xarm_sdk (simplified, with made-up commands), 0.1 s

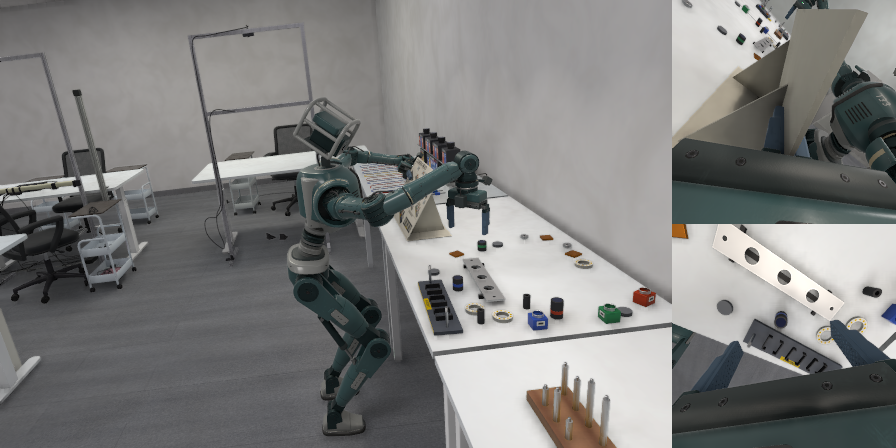R 436 -525 210, 1 1 -100, 63 -78 -1, 110. L 433 296 180, -12 -98 -17, -86 1 50, 3. Base. Camera -14 -1927 747, 3 95 -32, 99 -7 -11
right.set_servo_cartesian([436.2, -525.2, 210.3, -179.6, -0.8, 39.0])
right.set_gripper_position(850)
left.set_servo_cartesian([433.4, 295.5, 179.6, 108.8, -57.8, -22.8])
left.set_gripper_position(22)
base.move(0.0, 0.0, 0.0)

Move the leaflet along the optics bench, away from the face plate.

right.set_servo_cartesian([436.3, -525.1, 210.4, -179.6, -0.7, 39.0])
left.set_gripper_position(269)
